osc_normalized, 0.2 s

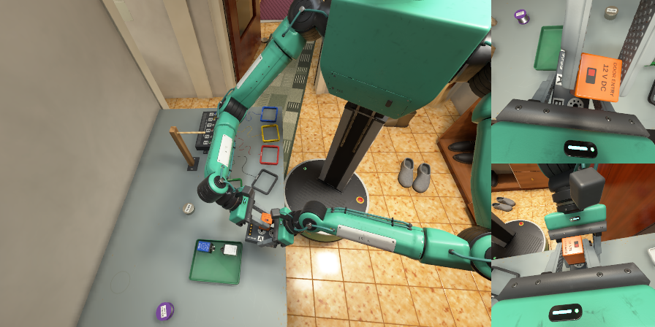R 583 -54 212, -25 72 -65, 84 49 22, 34. L 611 -47 137, 49 -53 -69, -84 -49 -22, 65. Camera 759 97 922, -36 -40 -84, -63 77 -10

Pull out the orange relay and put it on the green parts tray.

[0.002, -0.006, 0.005, 0.000, 0.004, 0.000, 0.55, 0.000, 0.000, 0.000, 0.000, 0.000, 0.000, 0.01]
